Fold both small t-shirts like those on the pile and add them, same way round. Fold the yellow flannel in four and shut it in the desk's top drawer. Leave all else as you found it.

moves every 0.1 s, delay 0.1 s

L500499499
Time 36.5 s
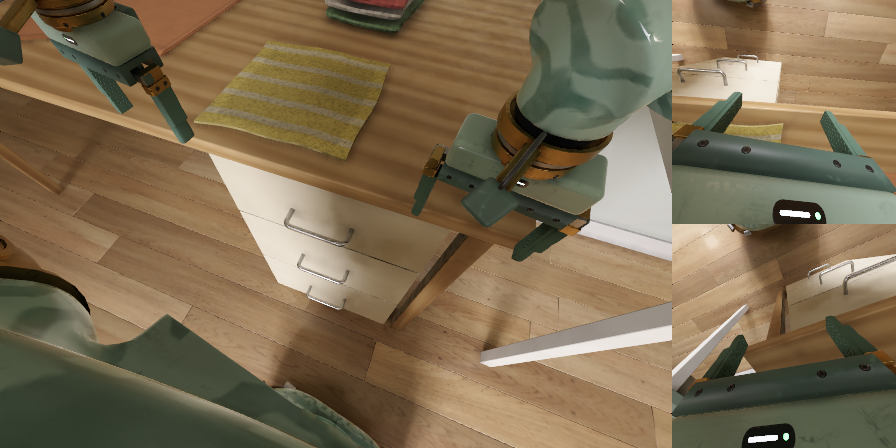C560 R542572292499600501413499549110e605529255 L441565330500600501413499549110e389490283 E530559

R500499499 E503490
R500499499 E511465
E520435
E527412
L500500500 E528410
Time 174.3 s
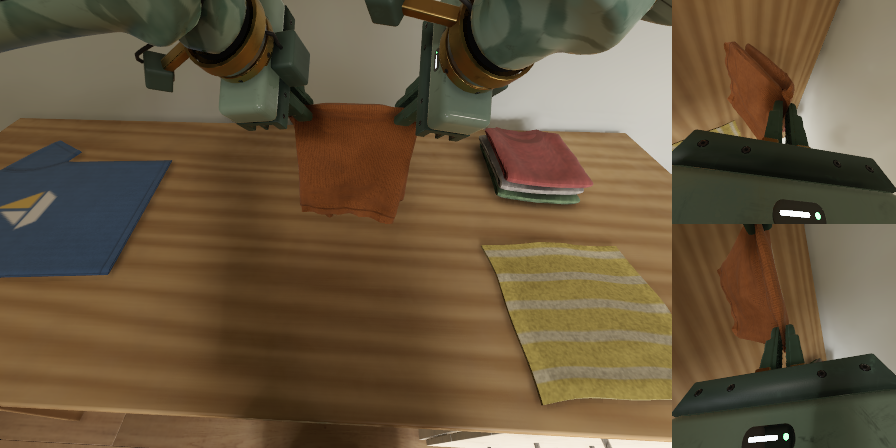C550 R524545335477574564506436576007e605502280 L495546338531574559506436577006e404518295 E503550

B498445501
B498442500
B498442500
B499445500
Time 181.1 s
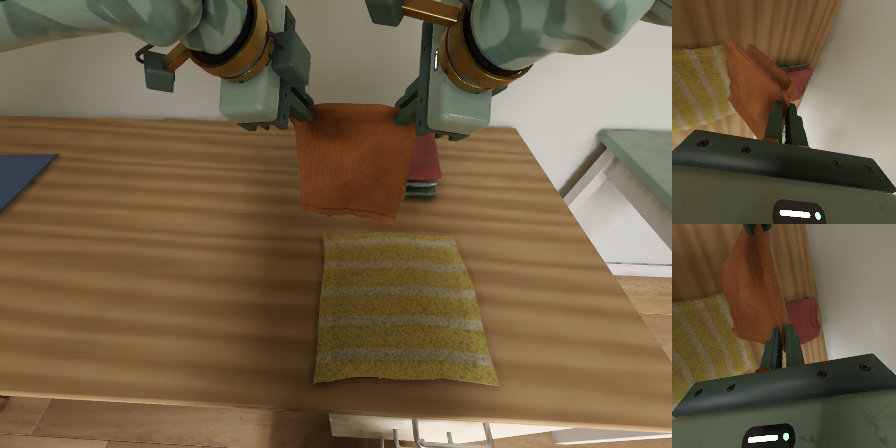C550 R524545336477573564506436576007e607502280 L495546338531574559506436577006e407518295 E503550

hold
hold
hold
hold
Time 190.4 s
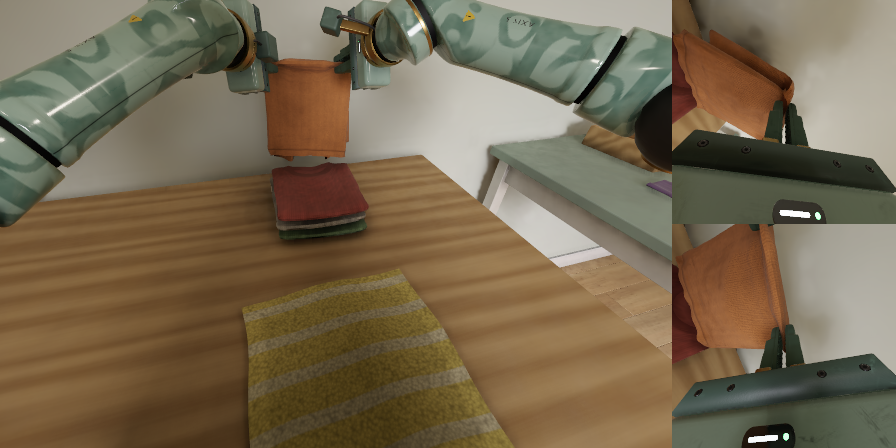C538 R504522402455533583492406533006e583519310 L475522395516531594492406533006e436527281 E485538

R498502513503500501500 L497500514504500501500
R498501511503501501500 L497500512
R499500507503501500500 L497500506502499500500
hold
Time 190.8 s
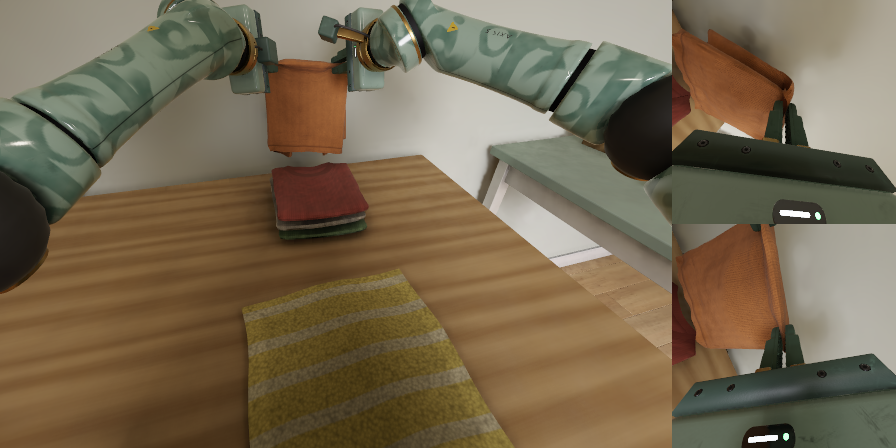C538 R503524408455530584493405530006e579521312 L474524401516528594493405530006e446526281 E485538

R500499499
R500499499500500500500
R501499499
hold
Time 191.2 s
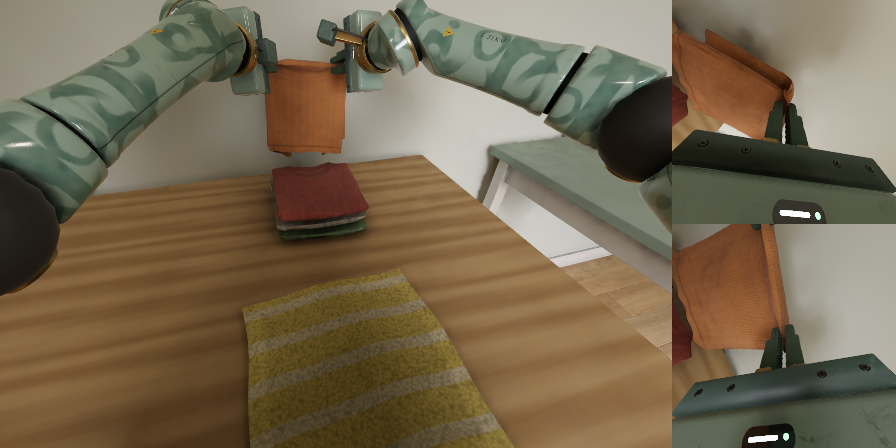C538 R502524409455529584493404529006e578522312 L473524402516528595493405529006e446527282 E485538

hold
hold
hold
hold
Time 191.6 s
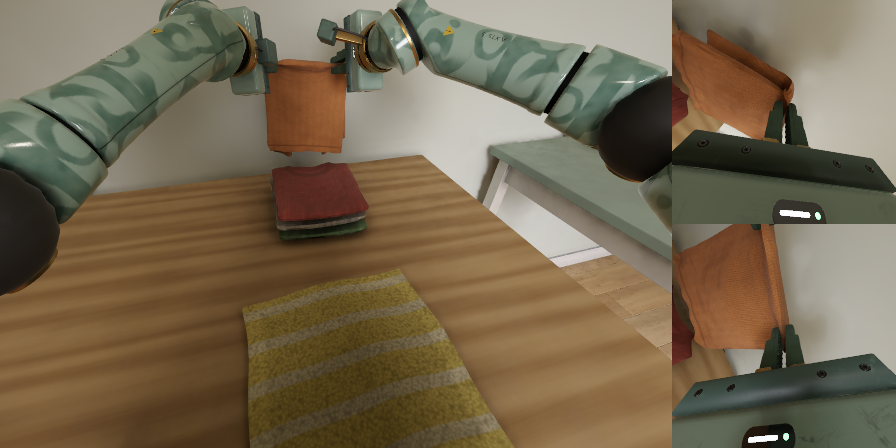C538 R502524409455529584493405529006e578522312 L473524402516528595493405529006e446527282 E485538

hold
hold
hold
hold
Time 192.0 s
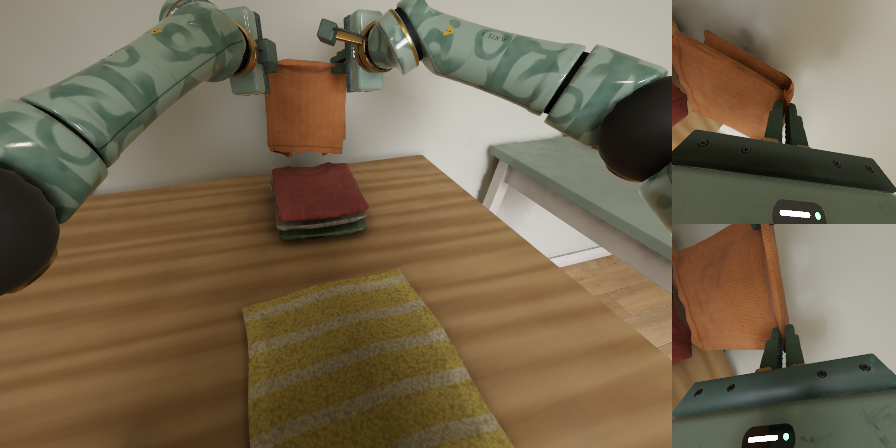C538 R503524409455529584493405529006e578522312 L473524402516528595493405529006e446527282 E485538

hold
hold
hold
hold
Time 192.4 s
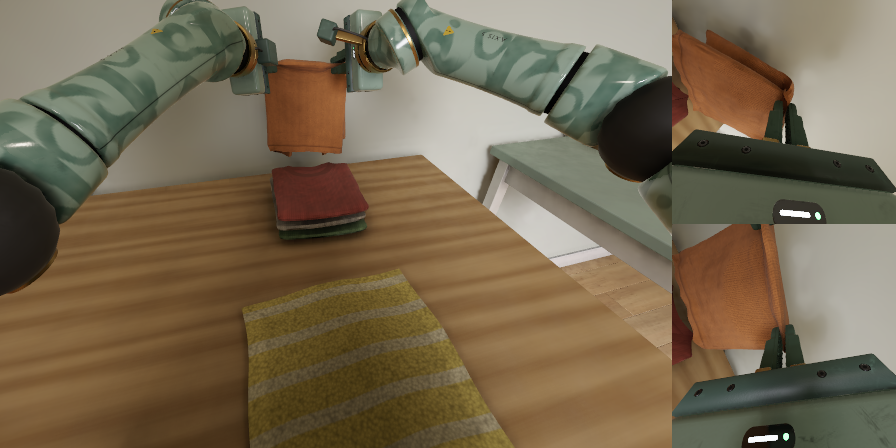C538 R503524409455529584493405529006e578522312 L473524402516528595493405529006e446527282 E485538

hold
hold
hold
hold
hold
